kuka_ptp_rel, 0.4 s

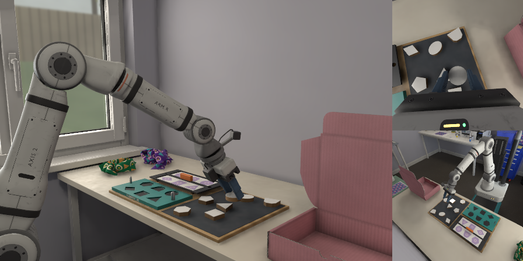R joints 23 13 109 2 28 -4, 590 -219 79, 47 -18 -86, -34 -94 1, 45. Torso joints 226. Camera -224 -756 417, 76 63 -16, 64 -77 -1

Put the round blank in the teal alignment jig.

PTP_REL {A1 -8.99, A2 -3.42, A3 4.24, A4 -1.43, A5 -0.91, A6 1.90}
GRIP(39.8)
